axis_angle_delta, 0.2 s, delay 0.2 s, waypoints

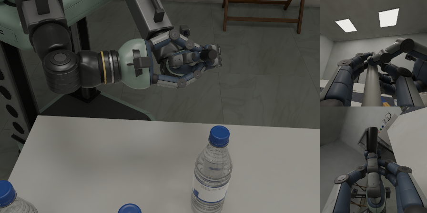R 609 -265 253, 70 71 -3, 44 -47 -77, 14, tips 0 -16 145, 12 15 146, -12 16 147. L 624 -274 268, 52 -54 66, -73 -69 0, 8, tips 0 14 145, 12 -11 146, -12 -12 147. Camera 830 -766 624, -38 63 -68, 85 52 1

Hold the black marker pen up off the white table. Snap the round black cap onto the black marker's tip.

right position: 0.1 0.0 0.0; rotation: -0.98 0.01 0.17 0.2; gripper: 3.9; thumb: 0.0 -1.4 0.0; index: 0.0 1.4 0.0; middle: 0.0 1.4 0.0
left position: 0.0 0.0 -0.1; rotation: 0.90 0.43 0.01 0.3; gripper: 0.0; thumb: 0.0 -0.9 -0.4; index: 0.0 0.4 -0.1; middle: 0.0 0.8 -0.3
